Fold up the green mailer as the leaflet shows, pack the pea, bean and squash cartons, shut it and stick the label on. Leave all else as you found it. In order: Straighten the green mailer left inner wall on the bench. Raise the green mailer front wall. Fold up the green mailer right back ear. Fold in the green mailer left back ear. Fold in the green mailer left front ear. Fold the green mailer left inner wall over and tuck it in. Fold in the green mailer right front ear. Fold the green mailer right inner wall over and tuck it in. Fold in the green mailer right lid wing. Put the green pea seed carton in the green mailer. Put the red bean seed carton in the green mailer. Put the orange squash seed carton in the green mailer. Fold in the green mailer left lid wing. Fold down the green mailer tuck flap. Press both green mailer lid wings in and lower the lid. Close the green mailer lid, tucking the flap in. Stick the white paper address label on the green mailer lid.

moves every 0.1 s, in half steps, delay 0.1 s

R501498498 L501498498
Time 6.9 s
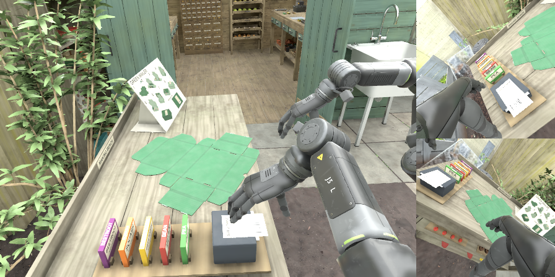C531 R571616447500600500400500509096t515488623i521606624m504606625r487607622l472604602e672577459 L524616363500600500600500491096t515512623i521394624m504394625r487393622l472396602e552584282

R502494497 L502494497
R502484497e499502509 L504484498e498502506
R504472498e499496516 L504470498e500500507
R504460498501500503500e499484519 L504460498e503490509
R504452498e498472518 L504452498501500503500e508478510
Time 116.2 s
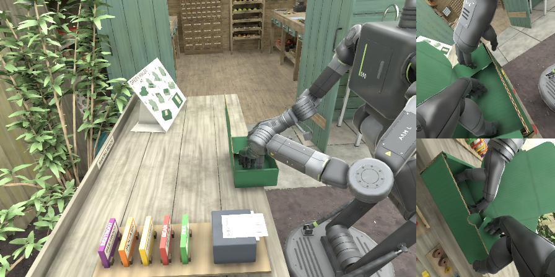C531 R548650488477588542405489470072t515504624i521590625m503592625r488590621l473590609e609632546 L536659456499600497515497401072t515496624i522409625m503410625r488410622l472408608e593613382

R516520516504470488500m501496500
R512514518501464488500m501495500
R504510522498462489500 Li499501500
R499508523497462491500 Lm499493502
R494506523494462491500r500498501e500466570
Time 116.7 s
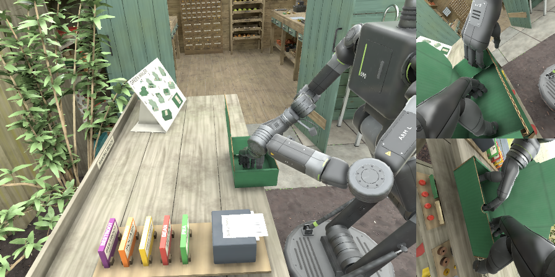C531 R551654490474589539416499446071t515504624i521590625m505590625r488591621l473590609e611629556 L536659456499600497515497401071t515496624i522410626m503410625r488410622l472408608e593613382

R490504522494462491500 Li498501500m500493502
R482504522496460492500
R474506521499460494500m499498501
R460506519501460496500m499499501 Li498501500
R453506516501462498500
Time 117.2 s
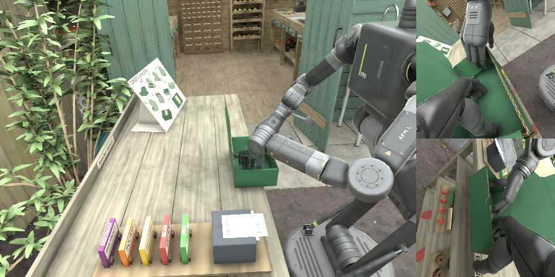C531 R549655494468591527440502420070t515504624i521590625m505588625r488589622l473590609e609620571 L536659456499600497515497401071t515496624i522410625m503410625r488410622l472408608e593613382

R451506515500460500500 Li498502500
R455508513498460499500m499499500r500501500 Lm501492502
R450508512498460499500
R446508511498462499500 Lm500492503
R438506513500462500500m500499500
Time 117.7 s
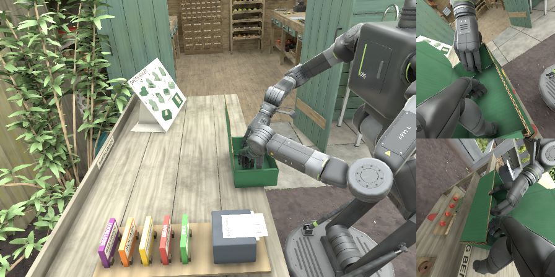C531 R539656496462591515471504404070t515504624i521590625m504589626r488590622l473590609e603610578 L536659456499600497515497401071t515496624i521410625m504411625r488410622l472408608e593613382

R438504513500464500500
R456502511497476501500i499499500
R478500507i499498500
Rm500500499
Li499501501
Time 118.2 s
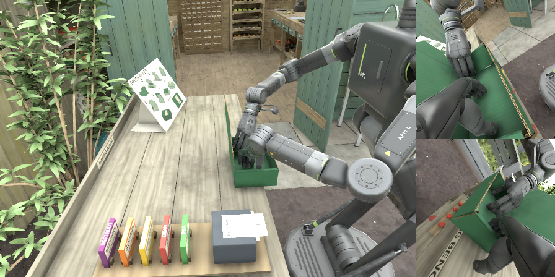C531 R528657498459591505495503400071t515504624i521591625m504589626r488590622l473590609e596603577 L536659456499600497515497401070t515496624i521411625m504411625r488410622l472408608e593613382

R494500501i500497500
Rt502515500i500499500m500488500r500486500l500509496
Rt503527501m499491503r498487501 Lm500491502
Rt504532497m500501500r498483498l499509496 Li500501500
Rt504531494i500485500m500490499r498484497
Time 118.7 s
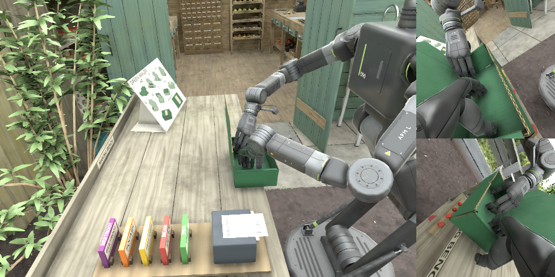C531 R528657498459591505495503400049t517523625i521590625m503583627r486579623l473595607e596603577 L536659456499600497515497401071t515496624i521411626m504411625r488410622l472408608e593613382

Rt504530492i502490502m501486499r498484496
Rt503522493i502483499r499484496
Rt503528488i502483497r501484495
Rt502530486i502483497
Rt501530486i501483496 Lm499491502
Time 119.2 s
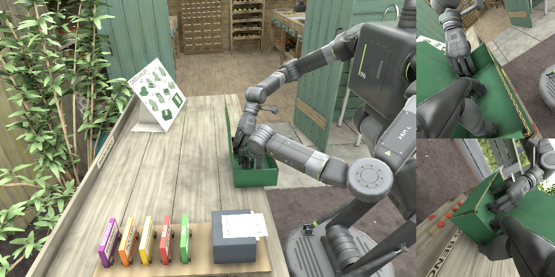C531 R528657498459591505495503400020t520541623i524576626m504576627r483571621l470598606e596603577 L536659456499600497515497401071t515496624i521410626m504410625r488410622l472408608e593613382

Rt500530486i500484497r502487496
Rt499530485 Li499502499m499491502
Rt498530484i498489497m500496499
hold
Rt498516490i498491497
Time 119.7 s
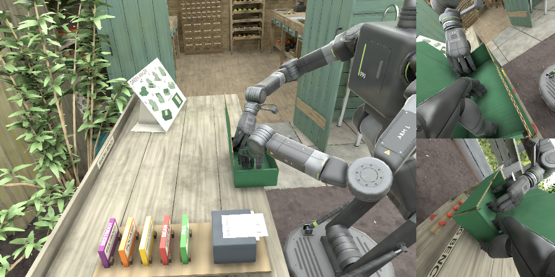C531 R528657500459591506495504400005t518548622i525567624m504569626r484568620l470598606e596603578 L536659456498600496515497401069t515496624i521412625m504412625r488410622l472408608e593613382

R495500489499500502500t498517488i499489496m500496499
R492500490499500516500t498520486i499488496m500494498 Li500500501m499489502
R491500492500500532500t499526482m500494498
R496498492500500539500t500533478i498489496m500494498
R498500492500500542500 Lm499489502
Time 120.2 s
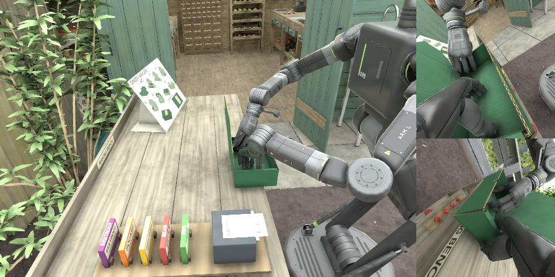C531 R527658499448585506495504400004t518546621i526564623m504566625r484566619l470598606e598604579 L536659456498600496516497401071t515496624i520410625m504411625r488410622l472408608e593613382

R498502492500498539500
R498506492501498534500 Li501501501m499489503
R498508492500500529500
R498512492500500524500
R498512492500498517500 Lm500489502
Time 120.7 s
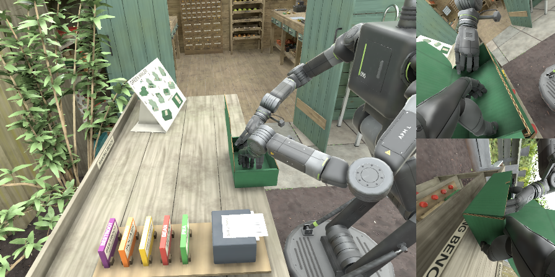C531 R528657499428569507494503400004t517546621i526564623m504566625r484566619l470598606e608611580 L536659456498600496516497401070t515496624i520411626m504411625r488410622l472408608e593613382

Li501501500
hold
Li501501500
Lm499489502
R496508492498498506500t500518491i499495499m500497499r501496499l501501499
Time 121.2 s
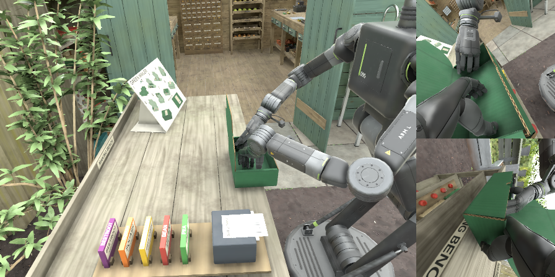C531 R528657499427568507494504400004t517546621i526564623m504566625r484565619l470598606e608612580 L535659456498600496516497401070t515496624i521411626m504411625r488410622l472408608e593613382

R493498493497498493500t501500500i500499500m500499500r500499500l500501500
R493486493497502483500t500499500i500501500m500501500r500501500
R495474494497508476500t500499500i500502500m500502500r499502500l500503499
R502464497495516472500t499500499i500503500m500503500r499503500l501503499
R515458503494520469500t499500499i501503500m500504500r499503500l501503498 Lm498489502
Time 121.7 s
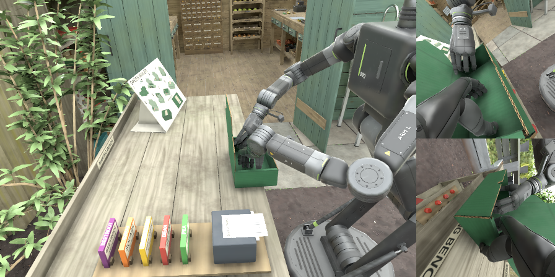C531 R528655498439579509491504401010t517541623i526566623m504567625r484567620l468599605e603608580 L535659456499600497516497401071t515496624i521410625m505411625r488410622l472408608e593613382

R520458506492524470500t499485501i499511502m500509500r500508501l501504497 Li501502500m498489502
R516460509490528472500t499472501i498517502m500513500r501511502l501505497
R508460513489530473500t499471502i498521502m500516500r503518502l502504498
R503460517489532478500t499477501i496518501m500516500r502515501l502504498
R502462526486532481500m500509500r502512500l502500500
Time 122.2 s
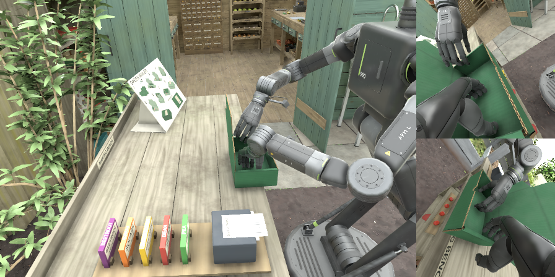C531 R533645500463592513469501405057t515514624i525587626m504584625r486584622l470605602e601605580 L535659456498600497516497401071t515496624i521410625m504410625r488410622l472408608e593613382

R508464535483534486500i497503500m500503500r501504500 Lm498489502
R511468537482534488500i499499500m500499500r501500500
R513472533481534489500i500497500l501500500
R510476524481534489500i500496500
R503480517479534488500 Li501503500
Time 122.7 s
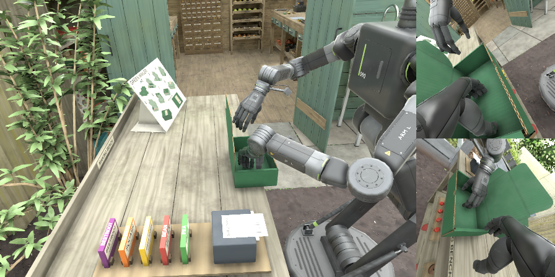C531 R536636508477597507442492419071t515505624i521592626m504589625r487590622l472605602e605603586 L535659456498600496516497401071t515496624i521410625m504410625r488410622l472408608e593613382

R496486517477532487500 Li501503501
R490488525476530489500e519492518 Lm497489502
R487490533476530489500
R483490539477530491500
R478492536476530493500
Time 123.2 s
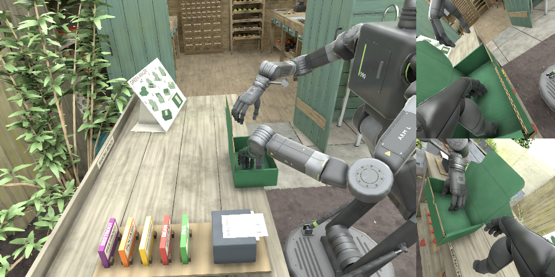C531 R536633514487599492421485440070t515505624i521590626m504589625r487590622l472605602e611602590 L535659456499600497516497401071t515496624i521411626m504410625r488410622l472408608e593613382

R474492531475532495500l500499501
R468494522473532496500l500498501
R459496518474532499500l500497502 Lm498489502
R447498507478526500500l500497502
R430500493487516501500l500498501
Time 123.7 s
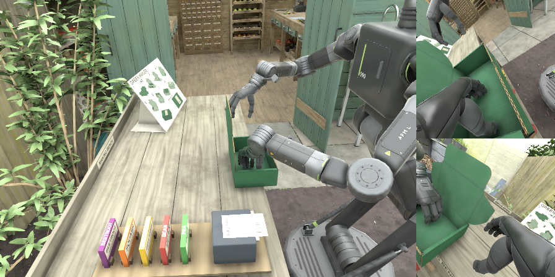C531 R529631520485595474408477468070t515505624i521590626m504589625r487590622l472601604e616604591 L535659456499600497516497401071t515496624i521411626m504410625r488410622l472408608e593613382

R436500473494508501500l500498501
R469502450l500497501
R509502448l500497501 Lm498489502
R539502471l500497502
R557506488500500500500
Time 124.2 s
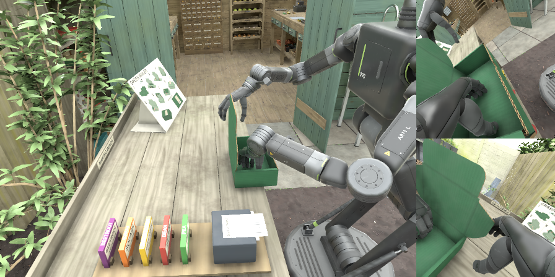C531 R522631511483594470407475474070t515505624i521590626m504589625r487590622l472597606e609609583 L535659456499600497515497401070t515496624i521411626m504411625r488410622l472408608e593613382

R561508496l500497501
R555508484l500496502
R545506470
R530500453i501496500 Li501502500
R514494441i501495500
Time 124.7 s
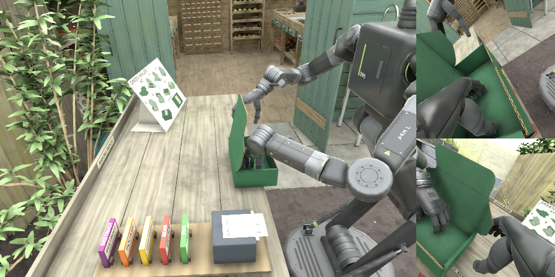C531 R535632507483594471406475475071t515505624i520593625m504589625r487590622l472592608e617612585 L535659456499600497516497401070t515496624i521411626m504411625r488410622l472408608e593613382

R497490434i501495500
R485492434i502496500
R498494450 Lm498488502
R531496480
R556498497499500497500
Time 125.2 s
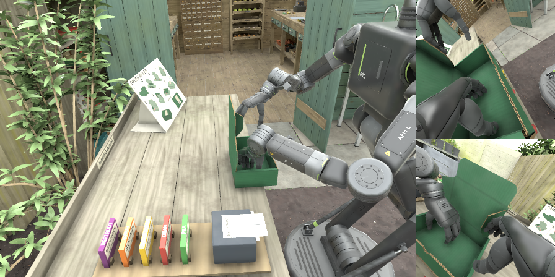C531 R537630494483594471406475475068t515505624i521586625m504589625r487590622l472592608e610618575 L535659456499600497516497401070t515496624i521411625m504411625r488410622l472408608e593613382

R565502494497500493500i501502500
R555514473496502485500
R537528453491504477500i499502500
R519544445489506473500
R510558451488508472500i499501500e498526460
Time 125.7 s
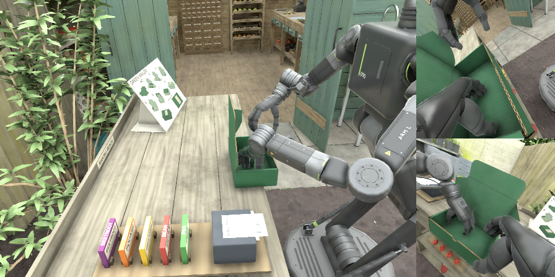C531 R551634488493594466404485478069t515505624i522588625m504589625r487590622l472592608e615622573 L535659456498600496516497401071t515496624i521411625m504410625r488410622l472408608e593613382

R504566462488508475500
R499570473489506480500
R497556483492504487500
R498532492
Lm498489502
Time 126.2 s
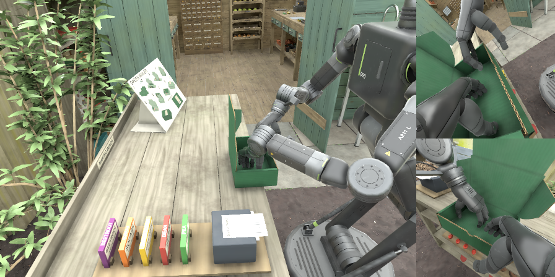C531 R553648479507591458401500484069t515505624i521589625m504589625r487590622l472592608e617628566 L535659456498600497516497401071t515496624i521410625m504410625r488410622l472408608e593613382

hold
R496500502 Li501503500
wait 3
R494500501
hold
Li500503501
R496500502
Lm498490502
Rt500503500i500497500m500497500r500498500l500497501 L505530493t500496500i500505500m500497501r500503500l500505501
Rt500505500i500494500m500495500r500495500l500495501 L505502496489498495500t500490500i500509500m500507501r500508500l500511501
R494500501t500505500m500495500l500495501 L504470498489496495500t500487500i500512500m500512500r500512500l500506500
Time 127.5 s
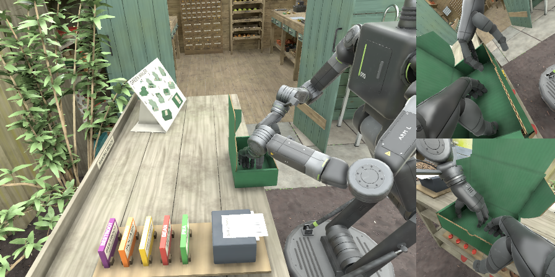C531 R553649480507591458401500484068t515505624i521588625m504589625r487590622l472591609e617628566 L536659456499600497516497401070t515495624i521411625m503410625r488411622l472410609e593613382

Rt500505500i500494500m500495500r500495500l500496500 L506434499493490495500t500495500i500510500m501512500r500506500l500504500
Rt500504500i500495500m500495500r500495500l500496500 L508408498500484500500t500496500m501505499r500505500l500503500
Rt500504500i500495500m500495500r500495500l500496500 L521406490503476502500l500504500
Rt500504500i500495500m500495500r500495500l500496500 L532414481504466501500t501487498i500506499m500503499
Rt500504500i500495500m500495500r500495500l500496500 L532432471504462501500t500501500i500501500m500500501
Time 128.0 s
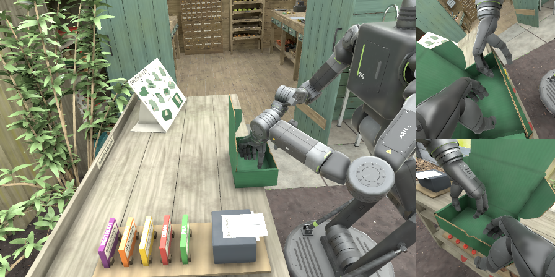C531 R552649480507591458401500484052t515512624i521579625m504580625r487582622l472583610e617628566 L537644455501600495526495404047t515484624i521423625m504421625r488422622l472420609e592609378

Rt500504500i500495500m500495500r500495500l500497500 L523450460506460502500t500492499i500505499m500503500
Rt500504500i500495500m500495500r500495500l500496500 L509462445506462502500t499504501i500497500m500501500
Rt500504500i500495500m500495500r500494500l500496500 L498468433505462503500
Rt500504500i500496500m500495500r500494500l500496500 L488476422505464503500
Rt500504500i500496500m500495500r500494500l500496500 L486482415505464503500
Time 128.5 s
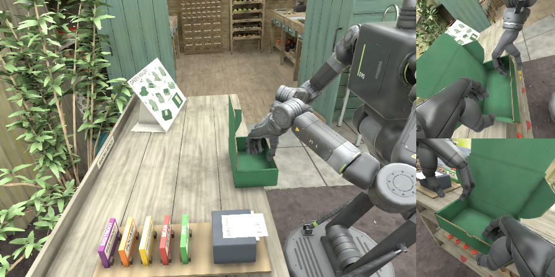C531 R552649480507591458401500484039t515518624i521571625m504572625r487573622l472576610e617628566 L541632443500600500557500418041t515480624i521425625m504423625r488423622l472421609e601606365

Rt500504500i500496500m500495500r500494500l500496500 L488490409503464502500t500501500
Rt500505500i500496500m500495500r500494500l500495500 L493494405503462502500
Rt500505500i500495500m500495500r500494500l501495500 L497496403502462504500
Rt500505500i500495500m500495500r500494500l501494500 L497498403502460504500
Rt500505500i500495500m500495500r500494500l500494500 L495500405502460504500e557462456
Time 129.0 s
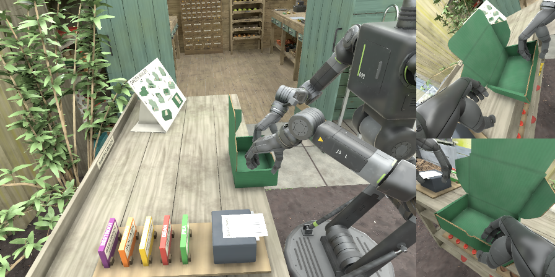C531 R552649480507591458401500484025t515525624i521565625m504564625r487564622l472569610e617628566 L539629420496600503580505441044t515482624i521424625m504423625r488423622l472421609e615600352

Rt500505500i500495500m500495500r500494500l500495500 L492500409502460504500
Rt500505500i500495500m500495500r500494500l500494500 L488498412501460506500
Rt500505500i500495500m500495500r500494500l500494500 L485500412499460504500
Rt500505500i500495500m500495500r500495499l500494500 L481502411499460504500
Rt500505500i500495500m500495500l500494500 L479502415501460503500
